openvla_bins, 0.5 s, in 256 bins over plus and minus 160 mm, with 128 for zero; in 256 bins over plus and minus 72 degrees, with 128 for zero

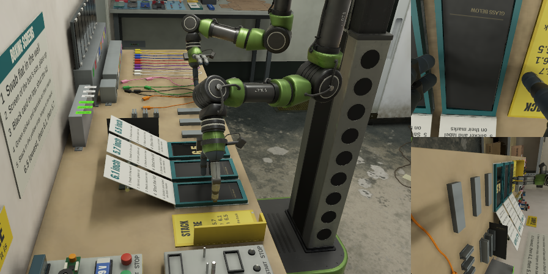R -20 -226 1508, 20 83 -52, 15 -55 -82, 126, tips 0 -86 139, 12 84 140, -12 85 140. L 15 119 1028, -4 88 47, 15 47 -87, 96, tips 0 57 146, 12 -56 146, -12 -56 146. Base. Camera 1463, 5 -87 -50

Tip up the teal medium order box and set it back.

128 128 128 128 128 128 255 128 128 128 128 128 128 128 128 128 122 127 130 129 128 129 195 128 128 128 128 128 128 128 128 128 128 128 128
